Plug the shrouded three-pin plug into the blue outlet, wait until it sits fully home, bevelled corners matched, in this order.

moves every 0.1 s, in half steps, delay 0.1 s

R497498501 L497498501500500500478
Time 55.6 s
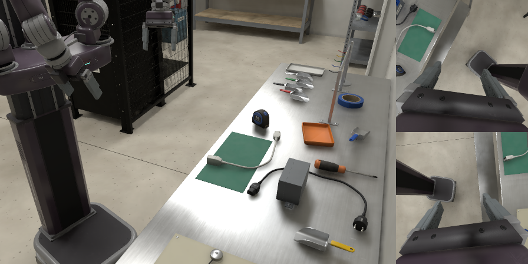C531 R417615490522591535592493462094e371507494 L466607566495590457401501515094e424501589

L503508492503494499500
L511526481508484498500
L519546465511472498500
L529560450515462496500
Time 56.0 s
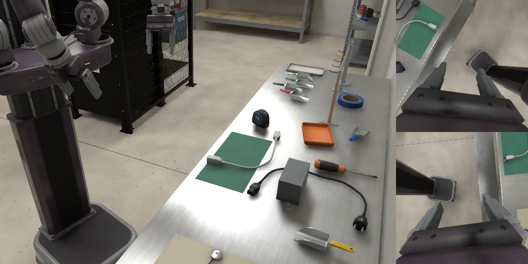C531 R417615490522591535592493462094e371507494 L467609564497591460400501510072e425502588

L536570440513454492500
L539578435511448488500
L538574439507450486500
L535568444504454483500
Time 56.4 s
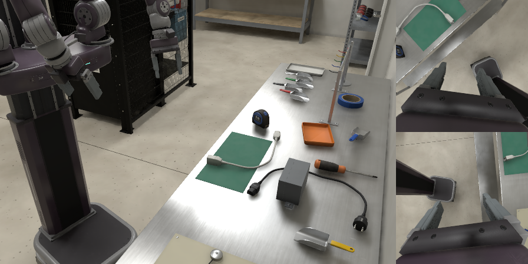C531 R417615490522591535592493462094e371507494 L476628550515595473404508473072e437509578

L531564446501454481500
L528560447493458481500
L528558447489462481500
Re501500498 L526548455488468482500e463596494
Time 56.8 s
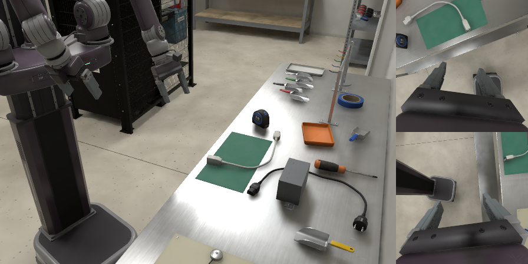C531 R416615490522591535592493462094e371507494 L483643538535592481420518443072e434528569

Re503500499 L518536466490476486500e481566489
L515528474490482486500e498540482
Re501502498 L515526474489482488500e507536478
L516526470488482489500e510536475
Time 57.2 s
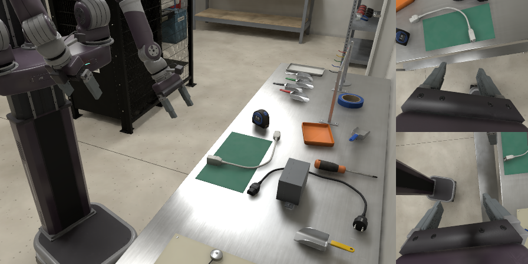C531 R417615490522591535592493462094e371507494 L488652530548586482434522428072e431543566

Re498502499 L518534466486480486500e511546469
Re501500498 L527554448476472479500e516576455
Re502498497 L535566434466468475500e518596445
Re502500497 L533564436462472477500e518596447
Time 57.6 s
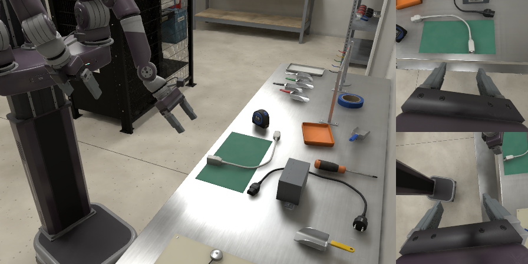C531 R417615490522591535592493462094e371507494 L493663521561577481451517415072e434554558

Re501498498 L526550447465478481500e515584457
Re503500499 L516536462472486484500e508566470
L510522475481492489500e503548481
L502508489489496495500
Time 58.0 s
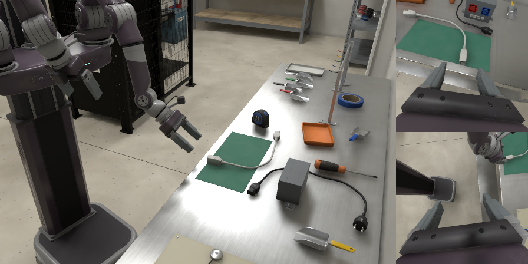C531 R417615490522591535592493462094e371506494 L499674510573563475466502406072e438572547

hold
hold
hold
L514508497500502500480
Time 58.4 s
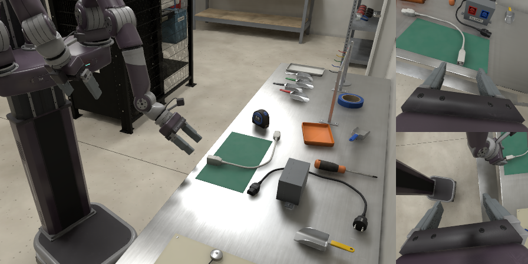C531 R417615490522591535592493462094e370507495 L499674509574562474467500406072e437575547

L528518495
L538526494501502498500
L541528493501504498500
L533524491
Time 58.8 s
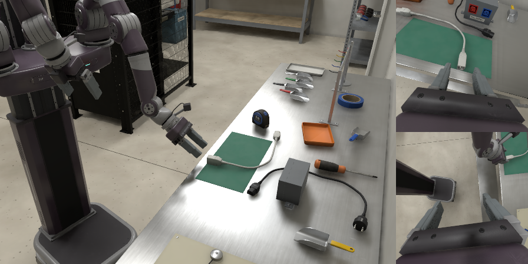C531 R417615490522591535592493462094e370507495 L505678508574562473466500406052e441580546

L524518492
L519514493
L515510496
L508506498
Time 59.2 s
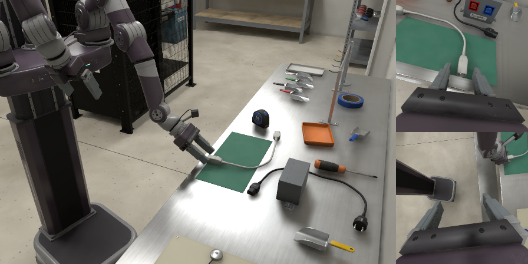C531 R417615490522591535592493462094e370507495 L511684506574561473465501406052e444587546

hold
hold
L497496501500500500460
L497496501500500500460
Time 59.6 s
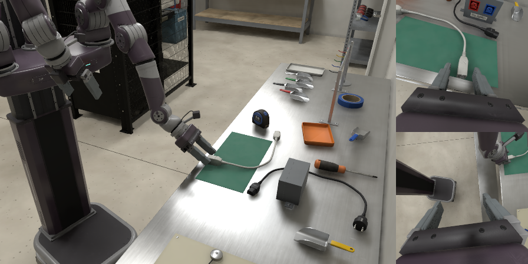C531 R417615490522591535592493462094e370507495 L512684505574561473465501406052e445588546

L499498502500500500460
L499498502500500500477
hold
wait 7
R500498500500502500462 L492486504
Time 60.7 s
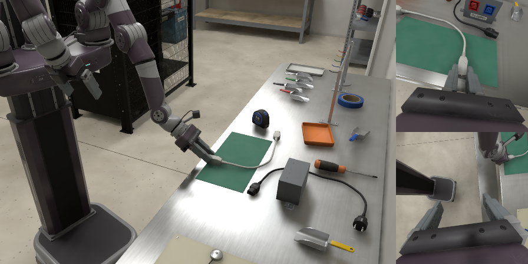C531 R417615490522591535592493462094e370507495 L512684505574562473465501406021e445588546

R502496497 L487474508
R501494496499504497500 L481460511
R498492496499504497500 L474446514498500499500
R499492497499504497500 L467426517498502496500
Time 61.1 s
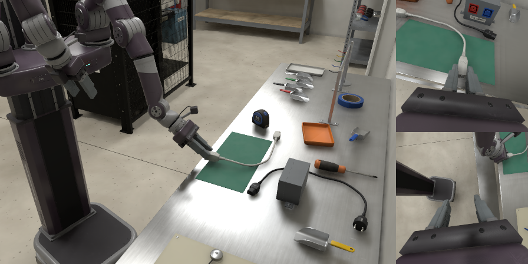C531 R417615489523591535591492460056e370507495 L510679507574562472465501407021e443582547

R502494497499504497500e501500498 L463408516499504494500e474414514
R502492494498506499500e499496497 L461400515500504493500e474406509
R501490491498506499500e502496501 L462394513501504491500e474402509
R504490491499506497500e498498499 L465392513499504490500e469406518
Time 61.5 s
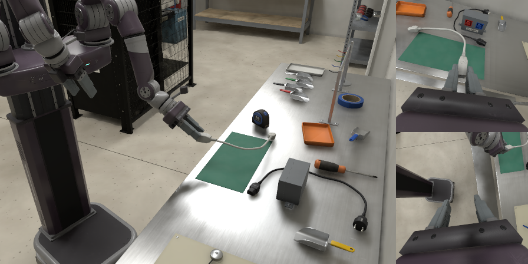C531 R418613488525591534590491457056e369506495 L502661510575559470462501407021e438564551

R504490491499508497500e494500498 L464392514499506490500e467410521
R503488488499510497500e496500502 L464392514499506490500e462412528
R506486487501510496500e496500499 L462390513498506489500e456418538
R506484487501510496500e497502498 L464392514498506489500e456420538
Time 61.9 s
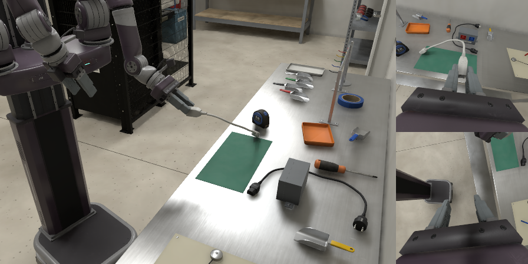C531 R419611485529590532587490452056e368505495 L493637513577554466458503409021e430543556

R506484484498512496500e496500499 L463394512499506487500e462420532
R508482481498514496500e489496505 L460394502499510480500e464426524
R509480480499514494500e492500504 L457402493497516472500e471442514
R509480480499514494500e493500503 L459438475497524462500e493482481
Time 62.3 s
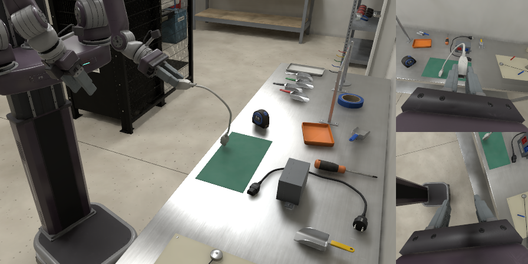C531 R421608482534589529582487444056e366504495 L485614516580545460453506412021e421526564

R509480480499516494500 L465474455497528455500e515528450
R510480478499518494500e491498503 L470494444493532452500e522560442
R511480476499516494500e492494502 L469502443493534449500e523576451
R510478478499516494500e497498501 L466498446495534451500e519578465
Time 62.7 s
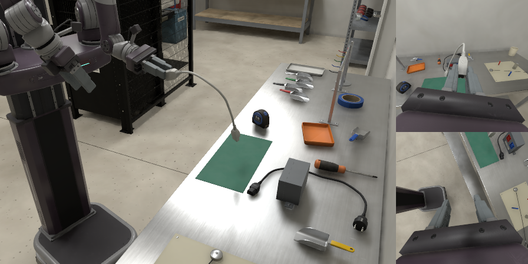C531 R423604477541588524574484435056e364504496 L477606507580519443440520422021e421528556

R510478478499516494500 L464492447493534452500
R507478478499516494500 L462488448493532452500
R508478477499516494500 L461486450495532451500
R510480478501516496500 L461488450495534451500
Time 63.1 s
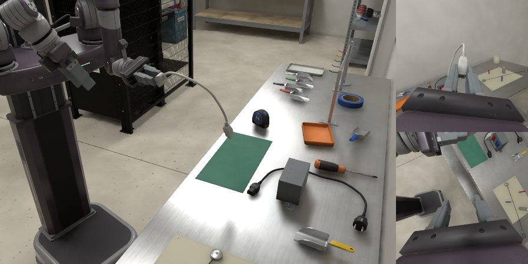C531 R426599471547586518565480426056e362503496 L470605495566490425434540436021e425543550

R509480480501516496500 L461488450495534451500
R508480481499514494500 L461488450495534451500
R508480481498514496500 L459490451495534451500
R507482483498514496500 L459490453495532453500
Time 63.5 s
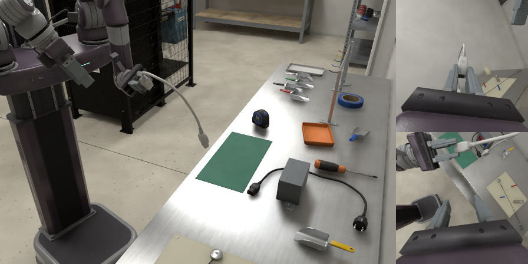C531 R428596466551585513556479420056e360502497 L463603485542470414438559449021e432555547

R506484484499512494500 L458492455496534452500
R504484486501510496500 L458494455496534452500
R506486487499510497500 L458494455495532451500
R505488489499508497500 L460494456495532451500
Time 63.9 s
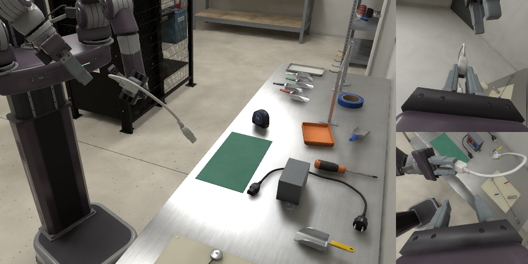C531 R430592462555583507546476414056e359501498 L453602473502456410453579461021e437563545

R504488491499506497500 L460496456496532452500
R502490494499506497500 L462498463497528457500
R503492495498506499500 L465498467497526462500
R504494498500504500500 L471498476497522469500
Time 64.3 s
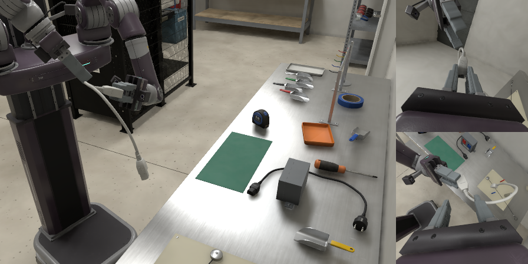C531 R431590459557582503540475412056e359501498 L445601463468458415474590465021e441567541

R504494501501502498500 L478498483498516477500
L491498492499508487500
hold
R499498502
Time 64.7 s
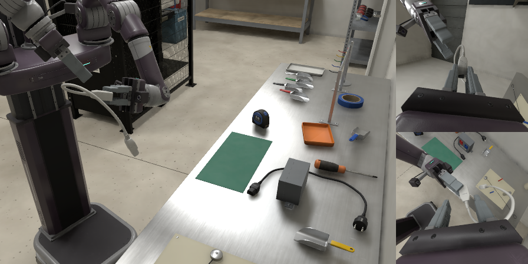C531 R431589458558582502538475411056e359501498 L440602459451463421485593466021e443569539

hold
hold
hold
R498498503
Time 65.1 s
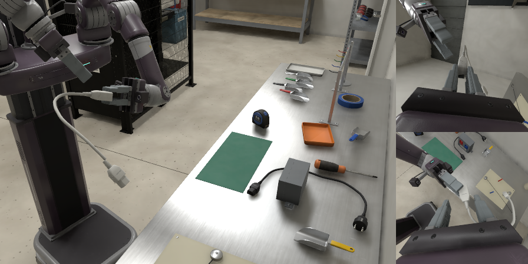C531 R431589458558582502538475411056e359501498 L440602459451464421485593466021e443569539

R497496505
hold
hold
hold
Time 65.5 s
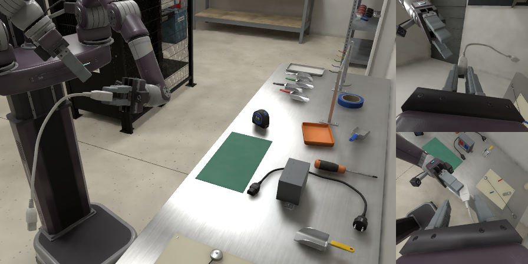C531 R431589458558582502538475411056e358501498 L440602459451464421486593466021e443569539

hold
L499498502499500502500
hold
L498496503 B503505502
